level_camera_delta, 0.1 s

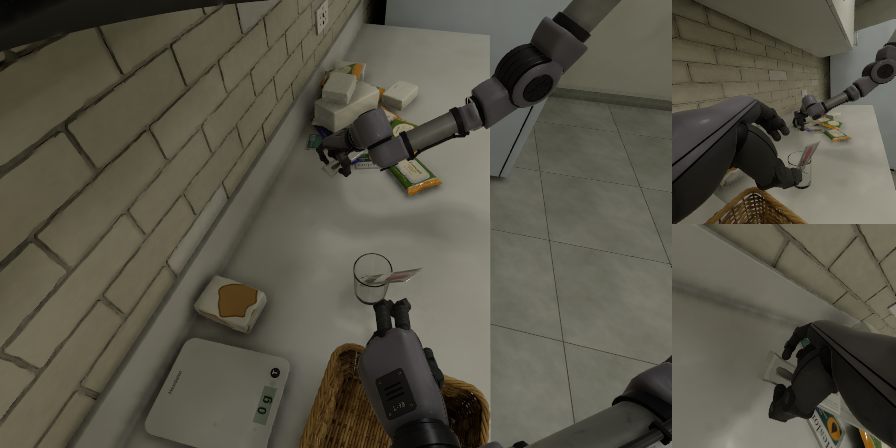R -14 641 726, -5 100 6, -65 -7 76, 23, tips 15 20 108, 23 72 109, 5 45 66, -12 42 58, -28 39 53. L 96 445 175, 27 71 65, 51 47 -72, 52, tips 15 -13 125, 24 -80 125, 5 -81 126, -11 -40 66, -27 -38 59. Base. Camera 1587, -1 77 63, 100 2 0

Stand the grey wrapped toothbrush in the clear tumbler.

R499498496499499500485t501505499i499497499m500500500r500499500l500500500 L500500500500500500501t500500500i500500500m500501500r500500500l500500500 B500500500
